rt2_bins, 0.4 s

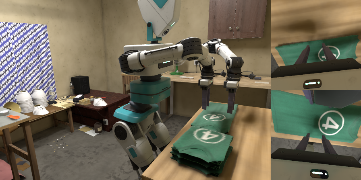R 357 94 834, 0 0 -100, 1 -100 0, 56. L 491 95 834, 0 0 -100, 1 -100 0, 56. Base. Camera 607 -1006 1212, -55 80 -24, 83 56 -4

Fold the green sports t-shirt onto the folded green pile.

0 127 129 116 128 128 128 144 128 129 117 128 128 128 142 128 128 128
